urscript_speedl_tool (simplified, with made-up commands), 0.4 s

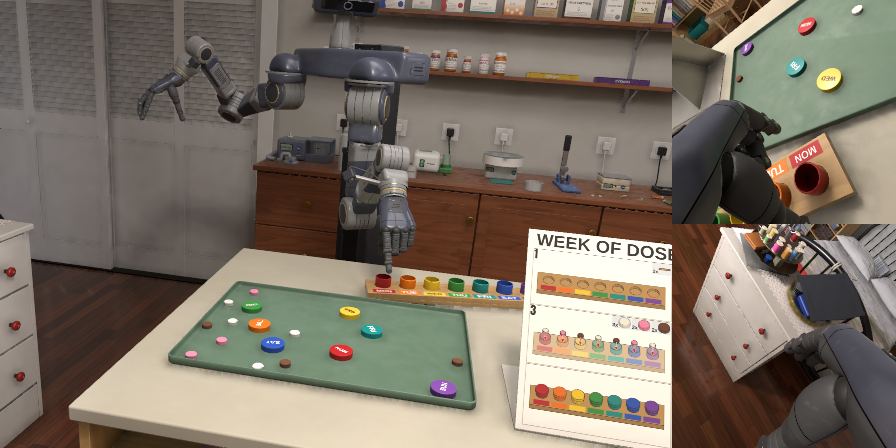R -524 190 1760, 0 100 0, -94 0 -35, 96, tips 15 -12 123, 21 106 124, 4 106 125, -13 107 122, -28 104 102. L 139 407 1185, 0 100 0, -7 0 100, 70, tips 15 12 123, 15 -102 125, 6 -44 75, -10 -40 66, -21 -39 59. Base. Camera 1290, 2 27 96, 100 -7 0

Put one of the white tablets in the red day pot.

right: speedl(in_tool([0.000, 0.000, 0.000, 0.00, 0.00, 0.00]), a=5)
right: rq_move(0)
right: set_thumb([0.000, 0.000, 0.000])
right: set_index([0.000, 0.000, 0.000])
right: set_middle([0.000, 0.000, 0.000])
right: set_ring([0.000, 0.000, 0.000])
right: set_little([0.000, 0.000, 0.000])
left: speedl(in_tool([0.073, -0.023, 0.008, 0.00, 0.00, 0.04]), a=5)
left: rq_move(115)
left: set_thumb([0.002, -0.040, 0.003])
left: set_index([0.000, 0.037, 0.004])
left: set_middle([0.000, 0.000, -0.003])
left: set_ring([0.000, 0.000, 0.000])
left: set_little([0.000, 0.000, 0.000])
set_base([0.000, 0.000, 0.000])
